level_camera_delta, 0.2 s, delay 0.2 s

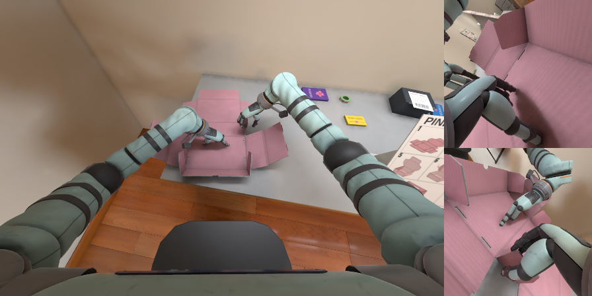R 106 519 430, 0 100 0, -99 0 -10, 28, tips 13 12 104, 18 52 106, 4 52 105. L -25 572 370, -1 99 14, -100 -1 2, 61, tips 13 10 103, 13 -91 103, 5 -36 63. Base. Head 0 52. Camera 583, 0 85 53, 100 0 0

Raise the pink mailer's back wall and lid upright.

R500501501500500500483t500509500i500490500m500492500 L499512500499500497485t504489502i501500499m500500500 B500500500
